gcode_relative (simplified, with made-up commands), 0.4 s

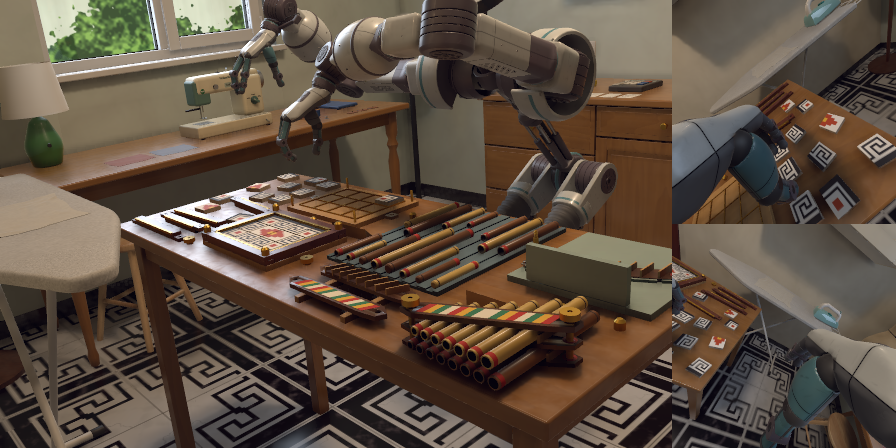R 583 -551 1062, 0 0 -100, 100 0 0, 119, tips 21 -14 152, 30 130 154, 6 130 155. L 669 -186 911, 0 1 -100, -100 6 0, 57, tips 21 -19 153, 30 -97 154, 6 -97 154. Base. Camera 1543 1336 1265, -50 -81 -31, -82 56 -10

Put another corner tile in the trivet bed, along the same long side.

T2 G91 G1 X89.3 Y35.6 Z0.3 A-0.1 B0.0 C-23.0 S57.0
